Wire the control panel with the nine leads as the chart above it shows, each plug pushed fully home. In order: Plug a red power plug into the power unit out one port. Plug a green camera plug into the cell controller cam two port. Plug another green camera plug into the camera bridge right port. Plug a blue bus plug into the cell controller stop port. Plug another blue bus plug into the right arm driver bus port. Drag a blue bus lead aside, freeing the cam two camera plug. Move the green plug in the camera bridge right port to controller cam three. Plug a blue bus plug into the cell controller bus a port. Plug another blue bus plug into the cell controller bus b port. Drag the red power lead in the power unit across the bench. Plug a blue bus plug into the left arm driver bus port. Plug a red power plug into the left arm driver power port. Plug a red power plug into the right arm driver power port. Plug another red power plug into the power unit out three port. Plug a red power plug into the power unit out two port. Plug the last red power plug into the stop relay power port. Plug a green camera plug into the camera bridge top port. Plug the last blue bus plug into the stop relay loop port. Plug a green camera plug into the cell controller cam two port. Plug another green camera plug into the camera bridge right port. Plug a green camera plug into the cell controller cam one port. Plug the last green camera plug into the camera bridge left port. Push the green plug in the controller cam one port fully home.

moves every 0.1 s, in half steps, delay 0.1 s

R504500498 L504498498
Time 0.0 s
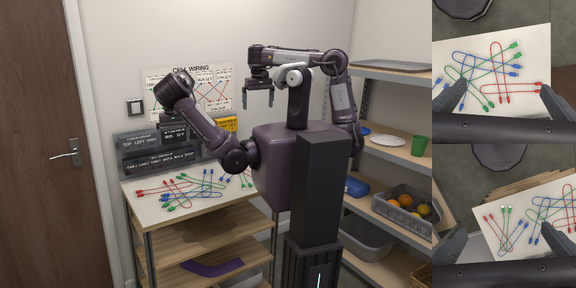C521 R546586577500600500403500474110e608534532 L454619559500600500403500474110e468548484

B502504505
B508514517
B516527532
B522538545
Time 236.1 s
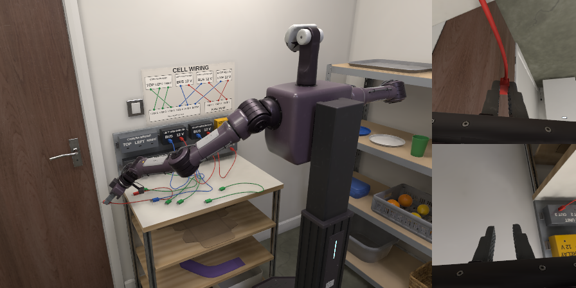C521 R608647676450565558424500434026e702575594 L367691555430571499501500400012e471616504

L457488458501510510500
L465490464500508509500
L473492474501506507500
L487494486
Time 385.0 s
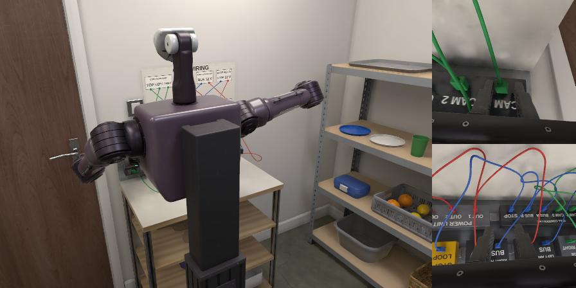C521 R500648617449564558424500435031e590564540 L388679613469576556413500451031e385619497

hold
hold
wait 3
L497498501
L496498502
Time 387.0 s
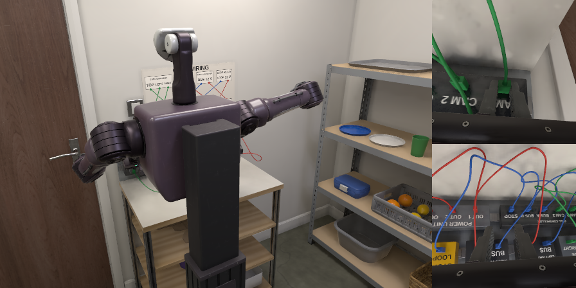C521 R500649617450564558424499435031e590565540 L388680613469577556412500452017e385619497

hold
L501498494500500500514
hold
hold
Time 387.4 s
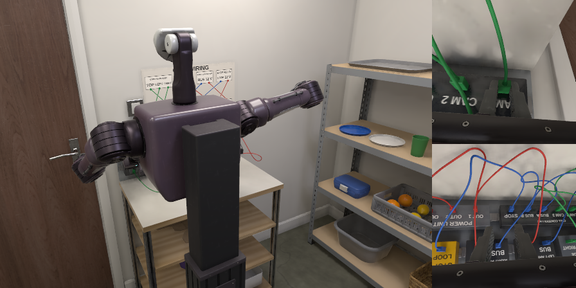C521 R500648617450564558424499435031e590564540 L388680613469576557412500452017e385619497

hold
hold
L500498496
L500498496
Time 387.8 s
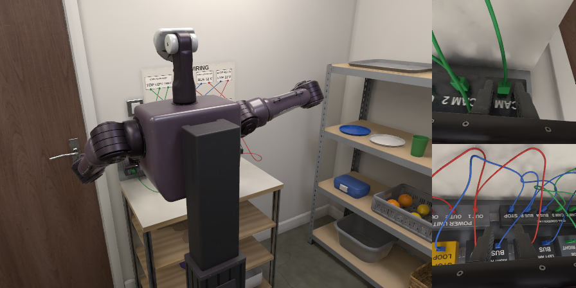C521 R500648616449564558424500435031e590564540 L388679613469576557412500452031e385619497

L505490487
L511482469
L517478450
L520478436
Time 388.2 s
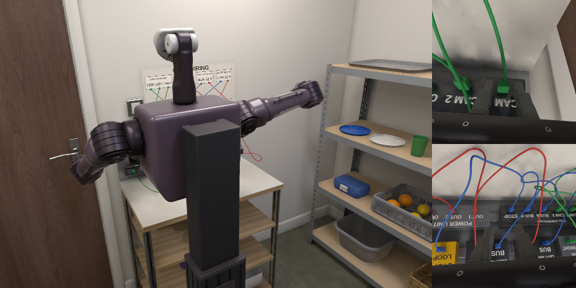C521 R500648617449564558424499435031e590564540 L390677609469576557412500452031e382621492

L520480424e474516453
L519484419e474514448
L508486417
L495484419502502501500
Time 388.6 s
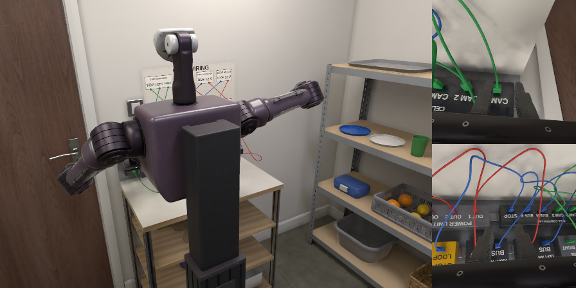C521 R500648616449564558424499435031e590564540 L395673592469576557412500452031e376625479

L474480421502504501500
L457476422503506502500
L444472424503506502500e451468419
L435470424505506503500
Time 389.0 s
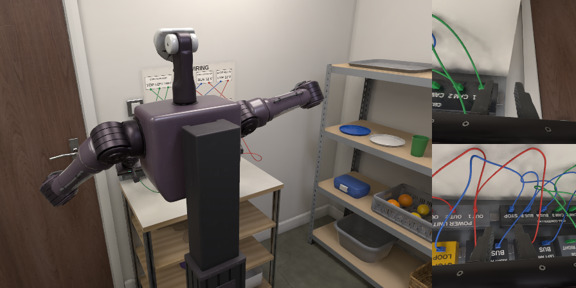C521 R500648617449564558424499435031e590565540 L389668575470575560411500455031e367621462

L431470426506506501500
L433470427506508501500
L433470427505508503500
L433470427505508503500
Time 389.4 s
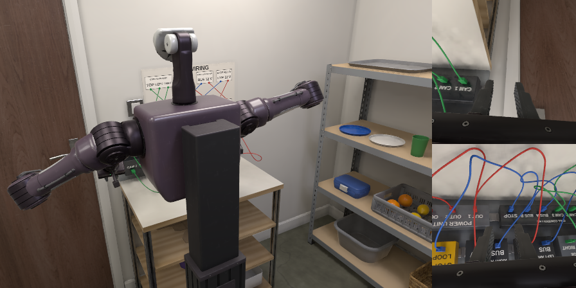C521 R500648616449564558424500435031e590565540 L374662559472571564408500460031e359608440

L434470426506508501500
L434470426506506501500
L433468427505506503500
L433470427505508503500
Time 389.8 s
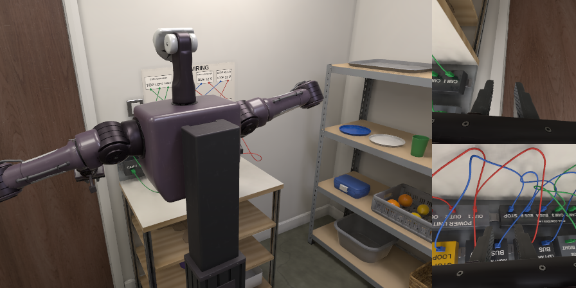C521 R500648616449564558424500435031e590565540 L360655543475568569406500465031e358586420

L437472429506508501500
L443474435506506501500
L452478447503504502500e525438468
L464484461502504501500e519460479
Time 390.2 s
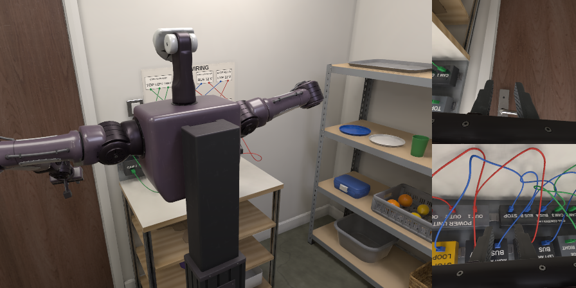C521 R500648616449564558424500435031e590565540 L347650528477565572405500470031e364566411

L481490477
hold
hold
hold
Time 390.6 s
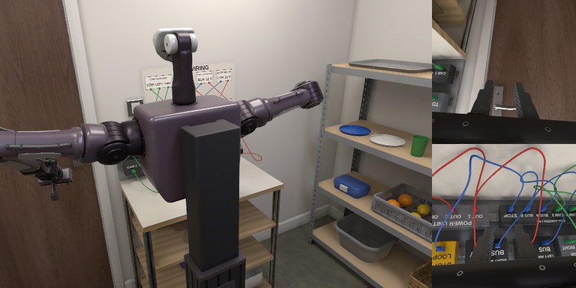C521 R500648616450564558424500435031e590565540 L343648525478565573404500471031e365562410

L501498498502500501500
hold
hold
hold
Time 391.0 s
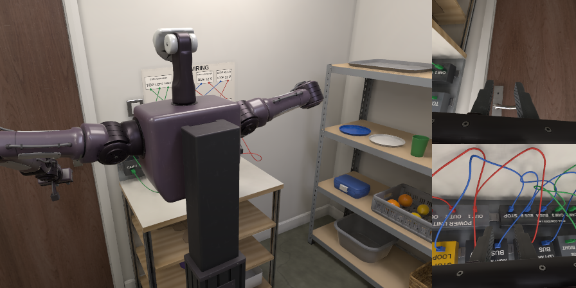C521 R500648616450564558424500435031e590565540 L343648525478564574404500472031e366562409

hold
hold
hold
hold
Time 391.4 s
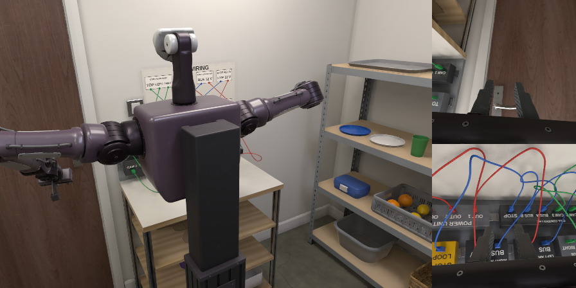C521 R500648616450564558424500435031e590565540 L343648525478564574404500471031e366562409

hold
hold
hold
hold
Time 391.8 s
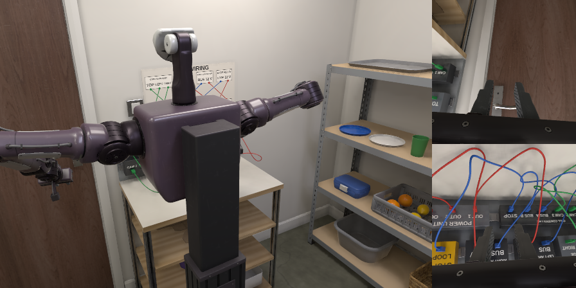C521 R500648616450564558424500435031e590565540 L343648525478564574404500471031e366562410

done
